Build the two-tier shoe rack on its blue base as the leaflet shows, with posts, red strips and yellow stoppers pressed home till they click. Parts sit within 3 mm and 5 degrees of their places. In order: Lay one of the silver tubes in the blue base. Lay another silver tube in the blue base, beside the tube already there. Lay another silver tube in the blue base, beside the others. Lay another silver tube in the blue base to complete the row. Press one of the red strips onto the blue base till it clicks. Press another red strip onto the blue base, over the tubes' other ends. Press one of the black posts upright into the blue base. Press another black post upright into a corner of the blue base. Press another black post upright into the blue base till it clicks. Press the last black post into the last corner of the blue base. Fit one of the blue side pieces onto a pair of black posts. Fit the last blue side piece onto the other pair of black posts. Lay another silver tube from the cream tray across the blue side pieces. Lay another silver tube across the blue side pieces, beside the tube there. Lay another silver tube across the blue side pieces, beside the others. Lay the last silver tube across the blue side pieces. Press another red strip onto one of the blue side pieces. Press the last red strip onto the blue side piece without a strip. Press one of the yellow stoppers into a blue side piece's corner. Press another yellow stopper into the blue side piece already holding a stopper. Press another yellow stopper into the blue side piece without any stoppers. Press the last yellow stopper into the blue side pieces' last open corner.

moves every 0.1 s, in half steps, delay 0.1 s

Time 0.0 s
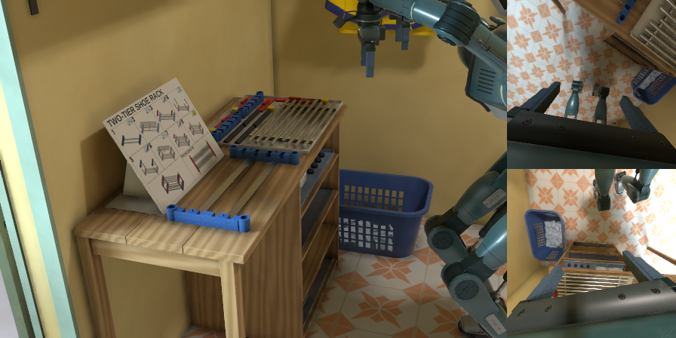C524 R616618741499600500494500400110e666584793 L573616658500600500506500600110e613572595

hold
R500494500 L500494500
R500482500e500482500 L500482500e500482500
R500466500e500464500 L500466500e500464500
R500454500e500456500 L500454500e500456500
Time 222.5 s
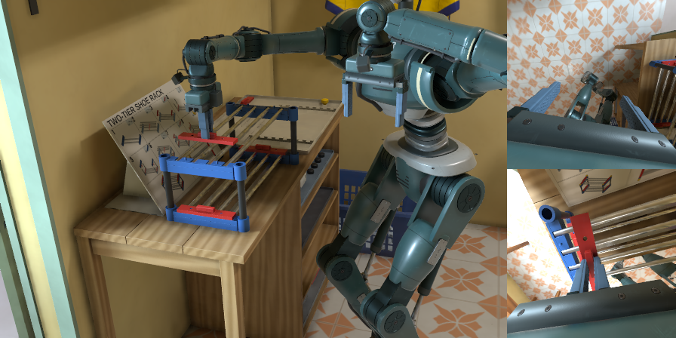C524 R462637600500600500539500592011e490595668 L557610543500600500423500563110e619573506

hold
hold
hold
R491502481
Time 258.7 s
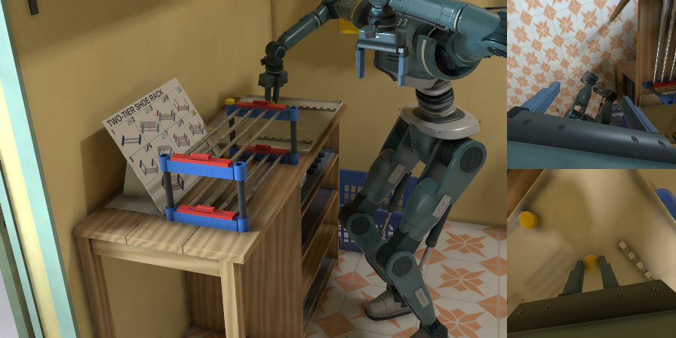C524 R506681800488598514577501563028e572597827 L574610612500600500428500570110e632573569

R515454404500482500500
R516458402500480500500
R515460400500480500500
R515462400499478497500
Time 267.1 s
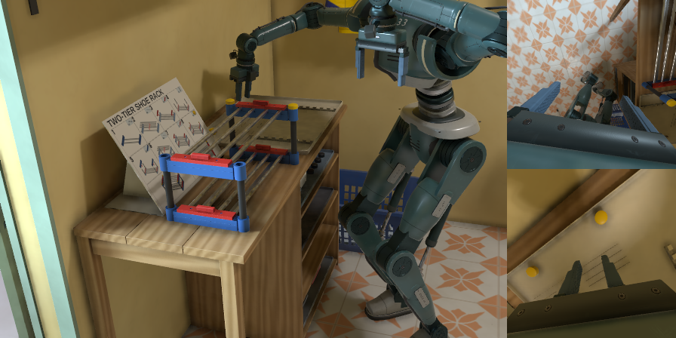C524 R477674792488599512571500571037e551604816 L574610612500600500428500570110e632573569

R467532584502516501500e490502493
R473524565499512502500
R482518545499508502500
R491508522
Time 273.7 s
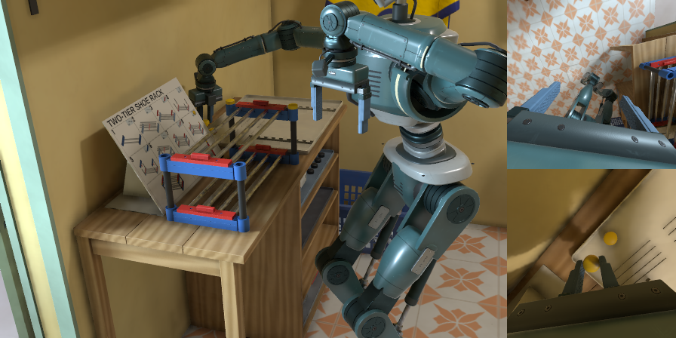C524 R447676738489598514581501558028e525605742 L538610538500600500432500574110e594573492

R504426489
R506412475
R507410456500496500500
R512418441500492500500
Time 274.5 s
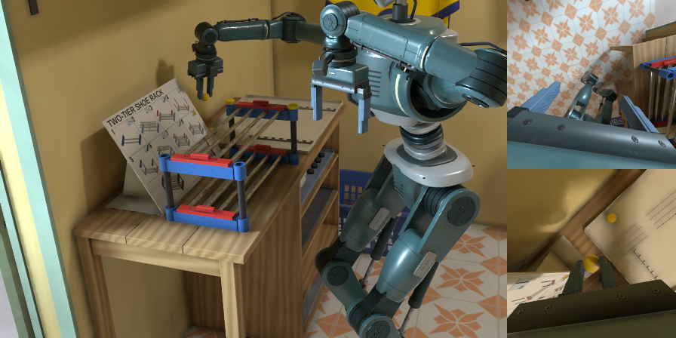C524 R451646716487598513574501567028e525600742 L538610538500600500432500574110e594573492

R509492396498480499500e465494477
R504492394498480499500
R497492394501480498500
R493492395501480498500
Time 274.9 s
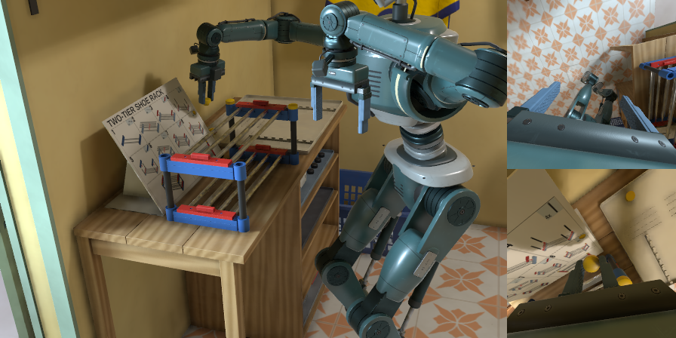C524 R453644693485598511562501578028e516599735 L538610538500600500432500574110e594573492

R489492396500480500500
R487492395499480502500
R484492397497480501500e448492438
R482492396498480499500
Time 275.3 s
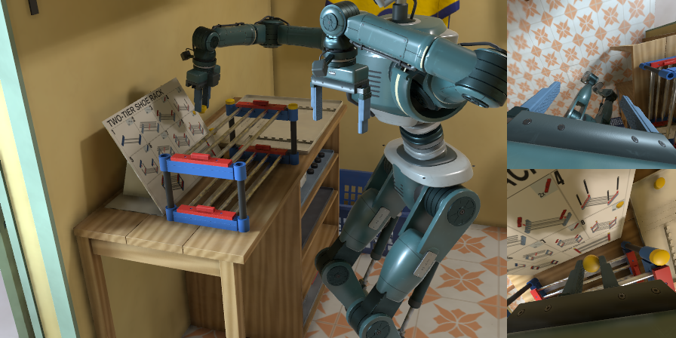C524 R451642669484598509550500587028e504599721 L538610538500600500432500574110e594574492

R480492397500480500500
R478492397500480500500
R478490397500480500500
R478490397499480502500
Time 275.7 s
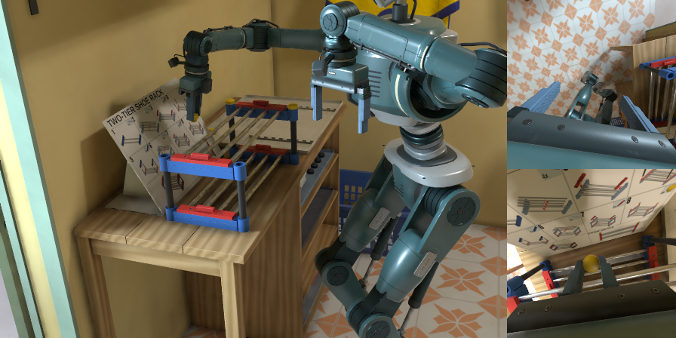C524 R446640646484599506536500593028e494598703 L538610538500600500432500574110e594573492

R475492398499480502500
R473494397500480500500e482486404
R474492402500482500500
R476490409499482502500
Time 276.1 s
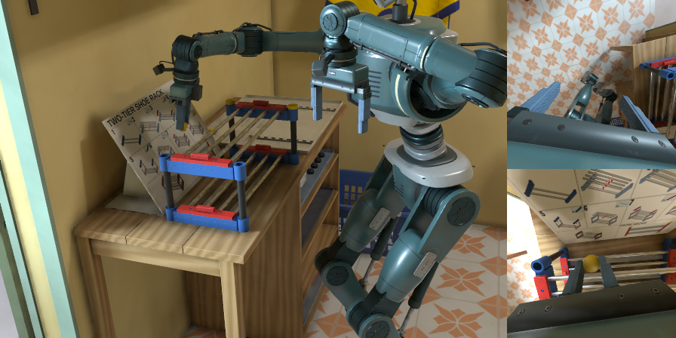C524 R441639623483599504521500598028e490595681 L538610538500600500432500574110e594574492

R481494427497486501500
R486496450497490501500
R493498477
hold
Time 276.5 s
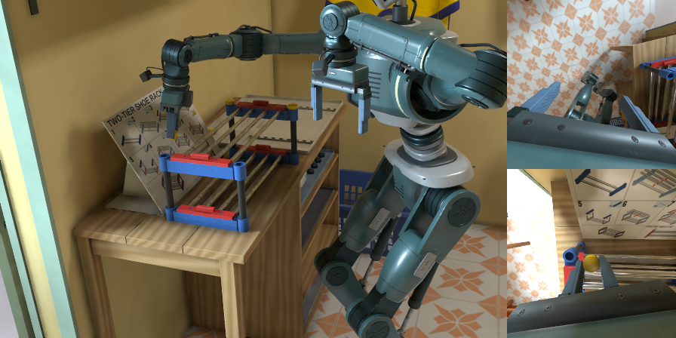C524 R437637609483598501511501599028e490594669 L538610538500600500432500574110e594574492

R499500502500500500500
hold
R499500497
R492502479
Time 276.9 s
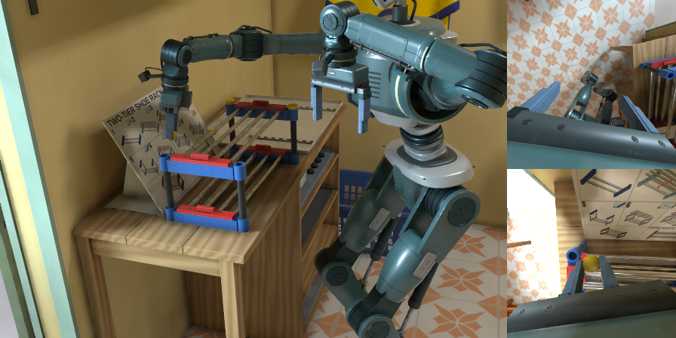C524 R437637609483598501511501599028e490594668 L538610538500600500432500574110e594574492

R483504459
R483512455
R483520459
R489524476
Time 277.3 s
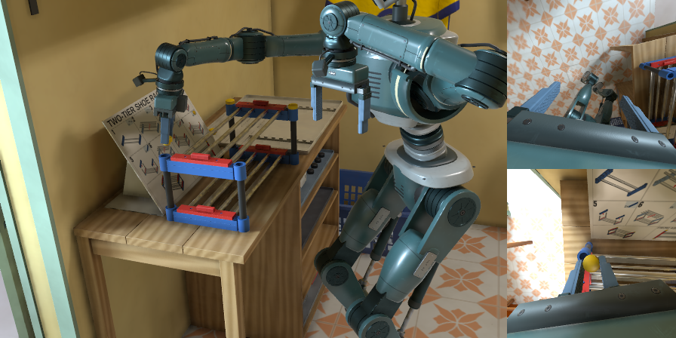C524 R434639601483599502511500599028e493595655 L538610538500600500432500574110e594574492

R497526491
R500526500
R499522502
R500512500
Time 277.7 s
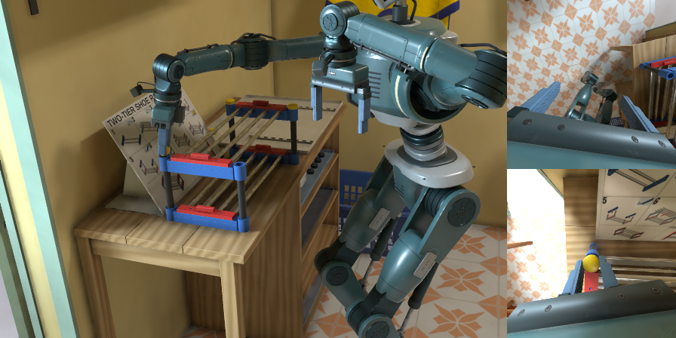C524 R433645599483598502511500599028e493597654 L538610538500600500432500574110e594574492

R500504500
hold
hold
R500512500
R500524500
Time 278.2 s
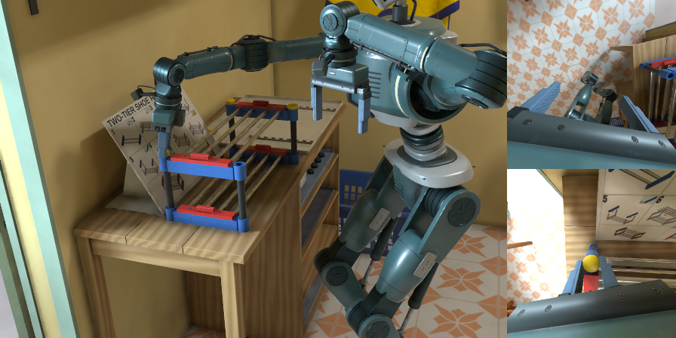C524 R433646599482598501511501599028e493598654 L538610538500600500432500574110e594574492

R500532500
R500540500
R500542500
R500540500
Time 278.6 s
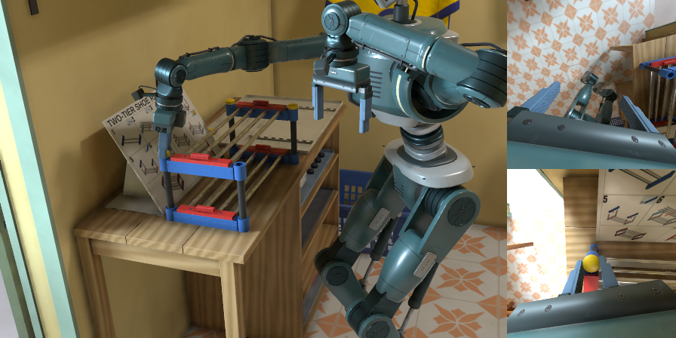C524 R433646599481598501511501599028e493598654 L539610538500600500432500574110e594574492

hold
hold
R500524500
R500510500e500496500
R500502500
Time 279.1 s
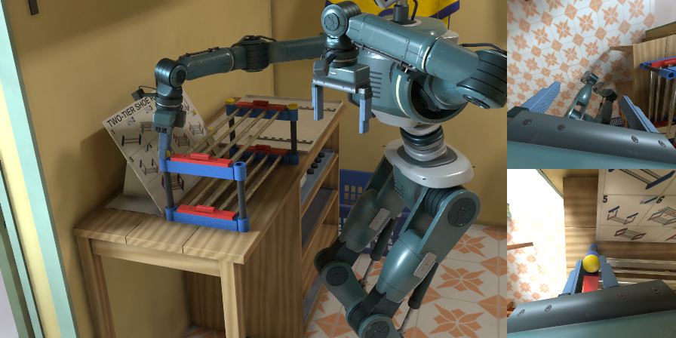C524 R433646599482598502511500599028e493598654 L538610538500600500432500574110e594574492

R500494500
hold
R500494500
hold
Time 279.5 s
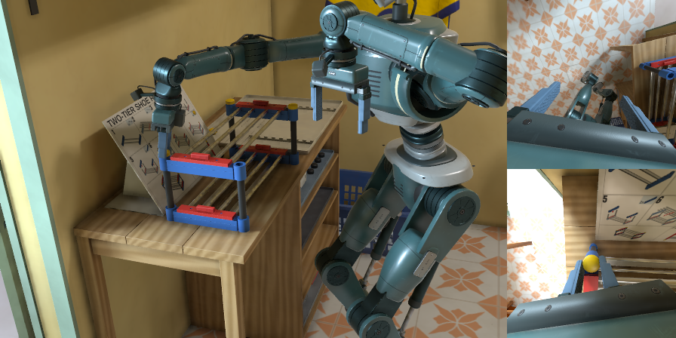C524 R433646599482598502511500599028e493597654 L538610538500600500432500574110e594573492

hold
R500502500
R500508500500500500510
R500508500500500500509
hold
